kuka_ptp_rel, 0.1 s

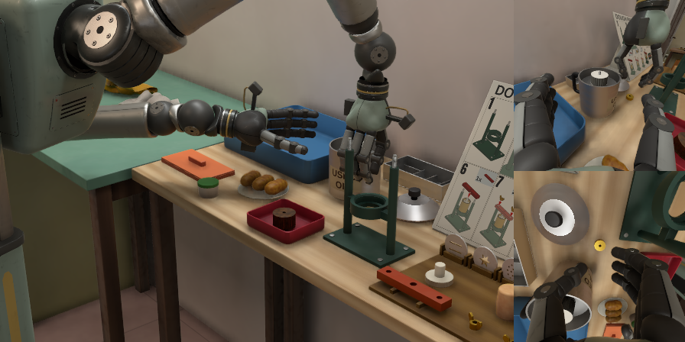R joints -38 135 5 101 -45 28 -45, 476 -476 945, -7 0 -100, -99 9 7, 37, tips 0 -28 145, 23 26 146, 0 27 147, -23 26 147. L joints 33 4 -65 91 -8 -16 122, 515 -311 970, 41 -90 -13, -91 -41 -1, 126, tips 0 76 144, 23 -74 146, 0 -74 147, -23 -75 146. Torso joints 733. Base. Camera -899 -1193 1584, 75 54 -38, 57 -82 -2

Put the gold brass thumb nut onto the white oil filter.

R: PTP_REL {A1 -2.54, A2 0.06, A3 0.19, A4 -0.73, A5 1.19, A6 -0.86, A7 -1.17}
R: GRIP(36.5)
